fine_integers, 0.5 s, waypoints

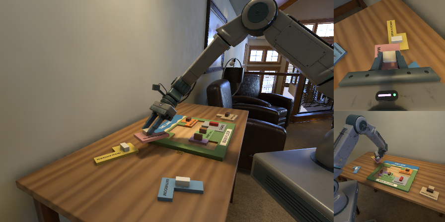R 371 537 88, -29 65 -70, 92 40 -1, 35. Camera -272 588 347, 94 -18 -27, -19 -98 1
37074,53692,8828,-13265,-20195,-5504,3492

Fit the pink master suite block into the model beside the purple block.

41803,42525,8411,-8328,-22146,-3347,2405
